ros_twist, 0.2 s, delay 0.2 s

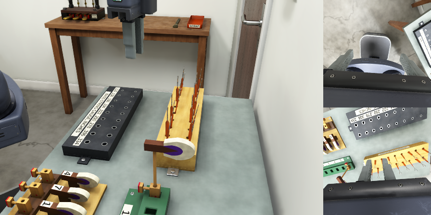R 333 -477 231, 0 1 -100, 87 50 0, 24. L 377 -5 286, 0 0 -100, 0 -100 0, 110. Camera 23 -953 417, 54 68 -50, 78 -63 0

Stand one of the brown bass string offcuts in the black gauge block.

right_twist: {linear: {x: 0.015, y: -0.044, z: -0.039}, angular: {x: -0.02, y: -0.03, z: -0.73}}
right_gripper: {position: 0.024}
left_twist: {linear: {x: 0.000, y: 0.000, z: 0.000}, angular: {x: 0.00, y: 0.00, z: 0.00}}
left_gripper: {position: 0.110}
